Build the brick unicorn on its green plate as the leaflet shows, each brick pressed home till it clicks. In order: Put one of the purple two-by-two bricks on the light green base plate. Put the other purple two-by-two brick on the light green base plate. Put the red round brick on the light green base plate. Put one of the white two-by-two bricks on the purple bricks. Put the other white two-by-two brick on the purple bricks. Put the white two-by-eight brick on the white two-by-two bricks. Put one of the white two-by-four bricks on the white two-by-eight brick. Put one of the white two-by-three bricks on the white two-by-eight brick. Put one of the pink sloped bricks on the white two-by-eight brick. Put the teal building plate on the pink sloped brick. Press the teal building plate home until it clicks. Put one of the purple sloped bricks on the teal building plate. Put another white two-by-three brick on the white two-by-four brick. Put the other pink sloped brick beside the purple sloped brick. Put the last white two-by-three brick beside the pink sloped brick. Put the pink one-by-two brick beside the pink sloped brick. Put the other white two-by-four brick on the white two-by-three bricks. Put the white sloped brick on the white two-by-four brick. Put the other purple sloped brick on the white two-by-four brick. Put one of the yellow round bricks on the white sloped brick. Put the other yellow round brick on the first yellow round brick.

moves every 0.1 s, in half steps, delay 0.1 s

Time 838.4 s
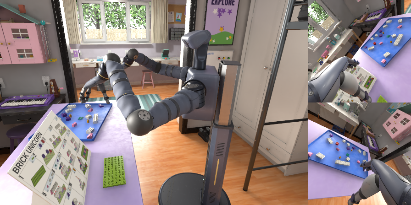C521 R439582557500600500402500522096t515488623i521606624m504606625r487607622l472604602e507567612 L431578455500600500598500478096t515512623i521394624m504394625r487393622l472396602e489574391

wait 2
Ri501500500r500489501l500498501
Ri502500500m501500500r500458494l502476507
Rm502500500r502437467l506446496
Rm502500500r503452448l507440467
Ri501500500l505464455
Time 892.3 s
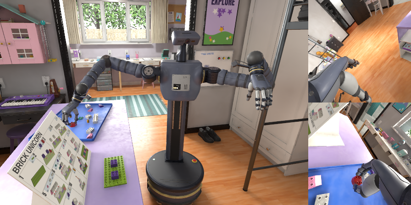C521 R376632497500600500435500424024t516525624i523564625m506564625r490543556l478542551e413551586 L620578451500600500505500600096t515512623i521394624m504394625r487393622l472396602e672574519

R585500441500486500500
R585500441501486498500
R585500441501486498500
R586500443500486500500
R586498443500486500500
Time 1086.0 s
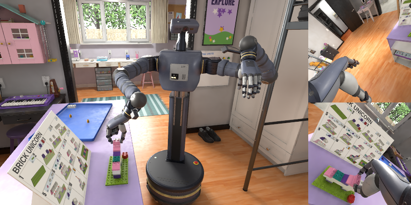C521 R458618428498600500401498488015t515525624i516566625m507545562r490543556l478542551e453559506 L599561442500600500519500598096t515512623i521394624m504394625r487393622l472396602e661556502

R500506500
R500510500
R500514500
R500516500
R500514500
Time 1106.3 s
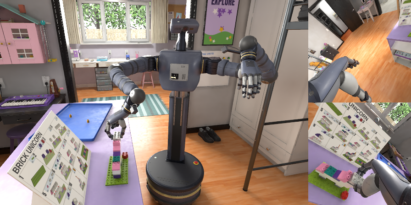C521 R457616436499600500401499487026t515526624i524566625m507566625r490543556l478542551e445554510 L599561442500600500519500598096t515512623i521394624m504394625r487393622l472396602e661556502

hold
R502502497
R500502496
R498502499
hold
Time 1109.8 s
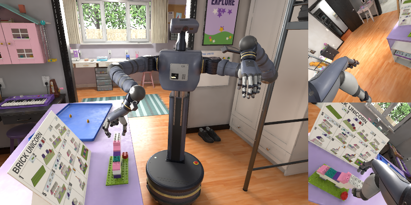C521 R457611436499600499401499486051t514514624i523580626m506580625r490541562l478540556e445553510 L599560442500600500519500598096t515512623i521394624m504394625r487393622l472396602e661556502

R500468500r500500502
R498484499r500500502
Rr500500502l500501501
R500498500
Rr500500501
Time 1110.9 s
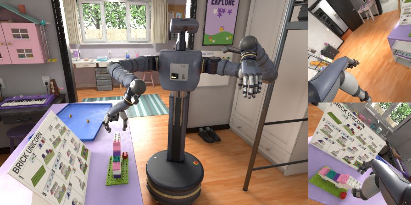C521 R459605434499600499401499485051t515514624i523580626m506580625r490540566l479539559e446549509 L601561443500600500517500598096t515512623i521394624m504394625r487393622l472396602e663556504

R507498500 B500500558
L506500502 B500500564
B500500565
R500500500 B500500562
B500500554
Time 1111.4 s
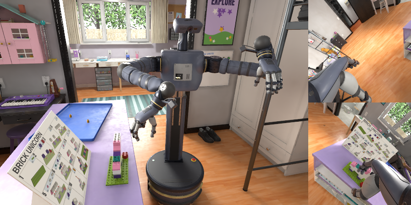C521 R496605418499600499407499463051t515514624i523580626m506580625r490540566l479539559e465549488 L633561458500600500495500600096t515512623i521394624m504394625r487393622l472396602e678556532

R497500501 B500500541
B500500525
L494500498 B502500510
R493502500 L492500497 B511500501
B526500499
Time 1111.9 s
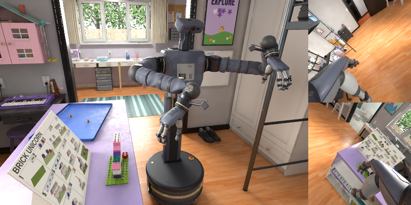C521 R519605412499600499413499451051t515514624i523580626m506580625r490540566l479539559e480549477 L649561471500600500482500598096t515512623i521394624m504394625r487393622l472396602e684556549

B537500500
B538500500
B530500500
B515500499
B503500491
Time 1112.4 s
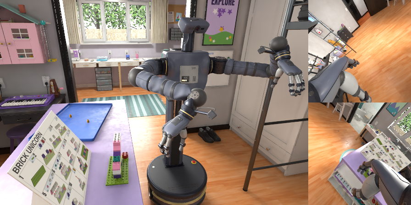C521 R521607394499600500413499451051t515514624i523580626m506580625r490540566l479539559e482549461 L652562451500600501482499598096t515512623i521394624m504394625r487393622l472396602e687556532

B499500475
R491488518 L493490519 B499500457
B499500445
R497512486 B500500441
R500514486 L498510480 B500500443
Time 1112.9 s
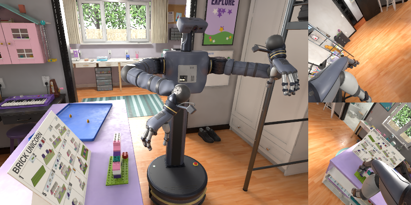C521 R501604402499600498408499462051t515514624i523580626m506580625r490540566l479539559e470549469 L637559445500600499494501600096t515512623i521394624m504394625r487393622l472396602e682556516

B500500452
L501494513 B500500467
R504492509 L504494512 B500500486
R508498498 L508500503
R507502493
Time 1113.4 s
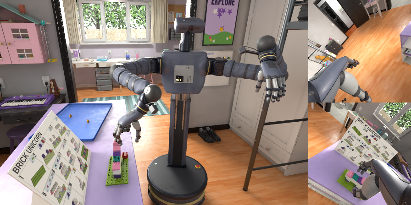C521 R475605410500600499403499476051t515514624i523580626m506580625r490540566l479539559e455549483 L616560431500600500509500600096t515512623i521394624m504394625r487393622l472396602e672556496

R502502497
hold
hold
R489490510
R477484518500502500500
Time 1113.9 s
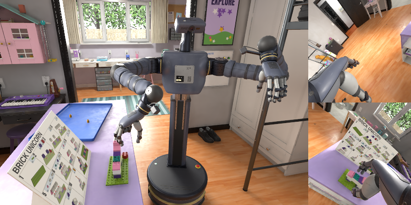C521 R476605409499600499403499476051t515514624i523580626m506580625r490540566l479539559e456549482 L617560431500600500509500600096t515512623i521394624m504394625r487393622l472396602e673556497

R453490536501504498500
R428502554499506497500
R417510563499506497500
R416514565501506498500e427498562
R417514563501506498500
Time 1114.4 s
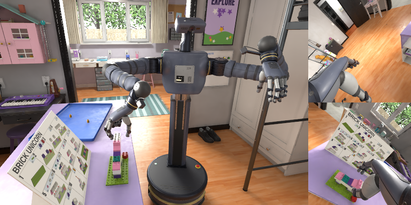C521 R462604421500600498402500480051t515514624i523580626m506580625r490540566l479539559e441549493 L618560431500600500509500600096t515512623i521394624m504394625r487393622l472396602e673556497

R420514563501506498500
R419516564501506498500
R416516565501506498500
R417516563501506498500
R420516563501506498500
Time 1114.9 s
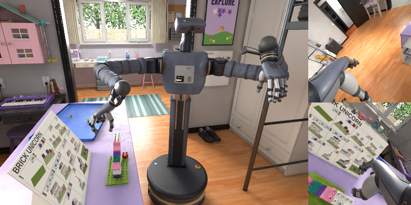C521 R439609439502600499401502485051t515514624i523580626m506580625r490540566l479539559e423551513 L618560431500600500509500600096t515512623i521394624m504394625r487393622l472396602e673556497

R419514564501506498500e464502582
R417514563501506498500e469500582
R417514563499506497500e474504578
R419516564501506498500e480506580
R419514564501506498500e484504577
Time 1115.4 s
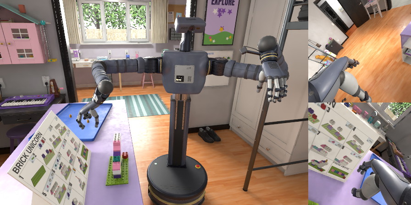C521 R416613457504600499400504491051t515514624i523580626m506580625r490540566l479539559e414552536 L618561431500600500509500600096t515512623i521394624m504394625r487393622l472396602e673556497

R417516563500506500500e489502573
R418514562500506500500
R419514564501506498500
R419516564499506497500
R419516564499506497500
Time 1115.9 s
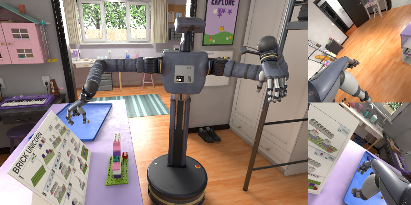C521 R393617475506600499400506497051t515514624i523580626m506580625r490540566l479539559e412553556 L618560431500600500509500600096t515512623i521394624m504394625r487393622l472396602e673556497

R417514563501506498500
R417514563500506500500
R417516563500506500500
R419514564501508498500e507504530
R420514563501508498500e507504523
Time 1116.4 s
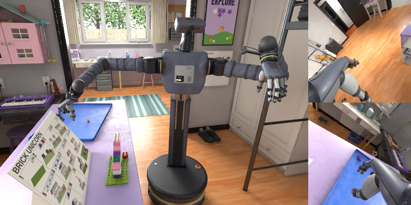C521 R370622492508600499400508502051t515514624i523580626m506580625r490540566l479539559e413552569 L618560431500600500509500600096t515512623i521394624m504394625r487393622l472396602e673556497

R418516562500506500500e505502518
R417514563500506500500e504502509
R419514564500506500500
R419514564500506500500
R420518563501506498500
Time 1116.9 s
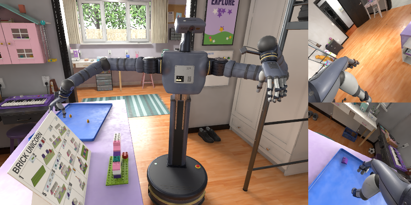C521 R350625509509600499401509508051t515514624i523580626m506580625r490540566l479539559e413553573 L618560431500600500509500600096t515512623i521394624m504394625r487393622l472396602e673556497

R421524561501506498500
R425530559501506498500
R439538547500504500500
R459540531
R479534515501502503500
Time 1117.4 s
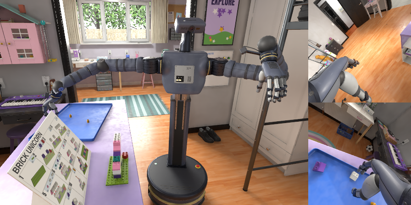C521 R327633527512599499402512513051t515514624i523580626m506580625r490540566l479539559e412554562 L617560431500600500509500600096t515512623i521394624m504394625r487393622l472396602e673556497

R492526505
R500518500
R500510500
hold
R500502500
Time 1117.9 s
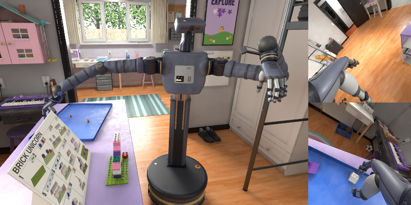C521 R324640529511599499402511514051t515514624i523580626m506580625r490540566l479539559e412557555 L618560431500600500509500600096t515512623i521394624m504394625r487393622l472396602e673556497

hold
hold
R499510497
R502522497
R515518495
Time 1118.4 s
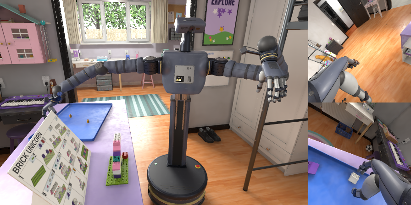C521 R324641529511599499402511514051t515514624i523580626m506580625r490540566l479539559e412558553 L618560431500600500509500600096t515512623i521394624m504394625r487393622l472396602e673556497

R529506495
R538498496
R543498496
R544498495
R540500493
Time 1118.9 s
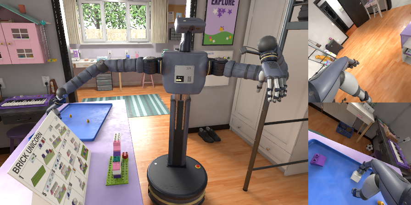C521 R332643527510599499402510514051t515514624i523580626m506580625r490540566l479539559e412555562 L618560431500600500509500600096t515512623i521394624m504394625r487393622l472396602e673556497

R540500493e502486530
R541500495e503486528
R543500496e504488527
R543500496
R542500494
